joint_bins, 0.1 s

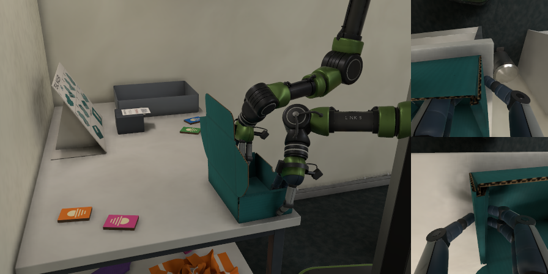R joints -29 4 83 -34 -83 -69, 503 -48 839, 20 20 -96, -28 95 14, 18, tips 0 -15 144, 12 21 146, -12 19 146. L joints -24 -9 93 -42 -91 -58, 422 168 822, 25 1 -97, -2 100 0, 3, tips 0 14 145, 12 -9 145, -12 -4 143. Torso joints 748. Base. Camera 681 1014 1375, -7 -92 -38, -100 8 0

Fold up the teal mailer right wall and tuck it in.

128 127 129 128 128 128 4 128 128 128 128 128 128 128 127 128 128 128 128 128 128 128 0 128 128 128 128 128 128 128 128 128 128 128 128 128
